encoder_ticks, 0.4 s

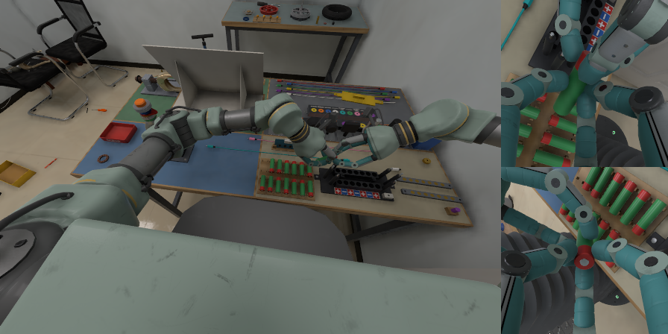R joints 100 65 -119 107 -58 57 -91, 431 -217 181, -4 73 -69, -1 -69 -73, 15, tips 0 -16 147, 14 8 147, -13 7 148. L joints 66 10 -76 104 -129 69 -51, 420 -187 165, 1 -71 -71, -50 -62 61, 10, tips 0 8 146, 20 -13 147, -6 -1 145. Torso joints 396. Base. Camera 93 7 615, 51 8 -86, 14 -99 0
3191,2785,698,3265,1392,2701,1016,15,0,-16,147,14,8,147,-13,7,148,2798,2164,1182,3226,578,2835,1467,10,0,8,146,20,-13,147,-6,-1,145,396,0,0,2048

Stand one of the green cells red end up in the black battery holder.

3191,2785,698,3265,1392,2700,1016,0,0,-5,141,-3,-2,137,3,-2,138,2798,2163,1182,3226,578,2835,1467,17,0,13,146,24,-15,147,-10,-4,145,396,0,0,2048
